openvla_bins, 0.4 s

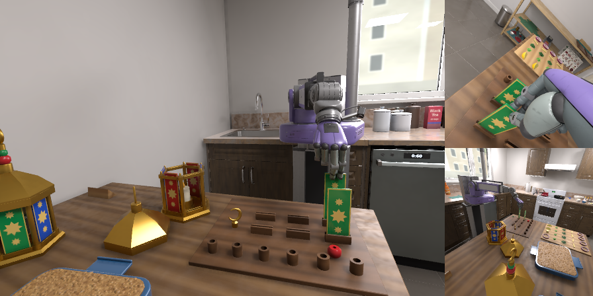R 291 66 609, 5 98 19, -30 19 -93, 0, tips 15 42 121, 24 54 121, 6 54 123, -8 28 66, -16 31 57. Base. Camera 1200, -6 -98 -19

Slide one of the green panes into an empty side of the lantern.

98 96 136 130 163 135 0 128 128 128 128 128 128 128 128 128 128 129 127 128 129 127 128 128 128
